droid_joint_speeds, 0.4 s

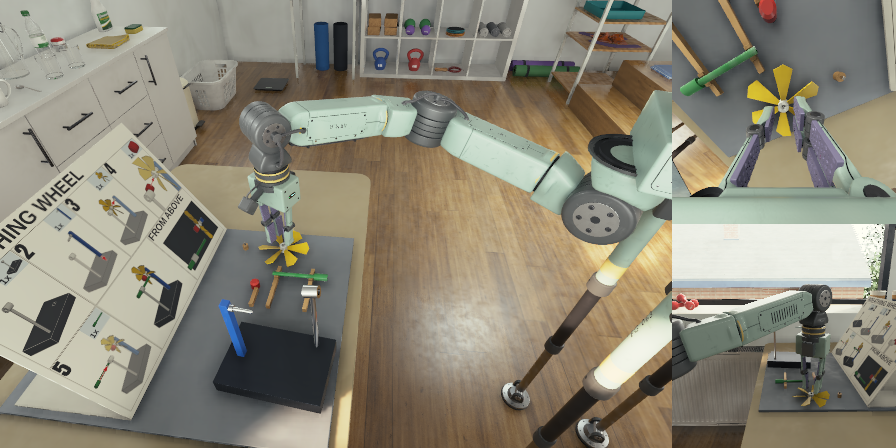R joints 14 100 -82 75 -83 101 -23, 777 239 876, 1 0 -100, 100 -9 1, 24. Torso joints 569. Base. Camera 401 677 1405, 36 -65 -67, -88 -47 -1

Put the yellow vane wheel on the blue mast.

[0.03, -0.06, -0.03, 0.06, -0.03, -0.06, 0.00, 0.80, 0.000, 0.000, 0.000, 0.000]
